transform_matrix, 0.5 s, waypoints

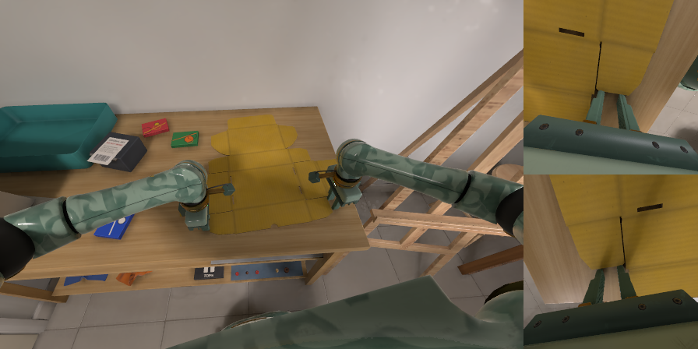R 401 -310 12, 0 -2 -100, 100 1 0, 24. L 423 84 12, 0 2 -100, -99 11 0, 24. Base. Head -13 53. Camera 131 -17 586, 59 -14 -80, -23 -97 0
right matrix: -0.010 1.000 -0.001 0.401 1.000 0.010 -0.020 -0.310 -0.020 -0.002 -1.000 0.012; gripper: 0.024
left matrix: -0.108 -0.994 0.002 0.423 -0.994 0.108 0.020 0.084 -0.020 0.000 -1.000 0.012; gripper: 0.024
base: 0.000 0.000 0.000
head: -0.230 0.921

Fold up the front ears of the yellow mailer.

right matrix: 0.090 0.989 0.114 0.397 0.996 -0.089 -0.016 -0.305 -0.006 0.115 -0.993 0.020
left matrix: -0.015 -0.993 0.116 0.418 -1.000 0.015 0.000 0.080 -0.002 -0.116 -0.993 0.021
head: -0.230 0.919
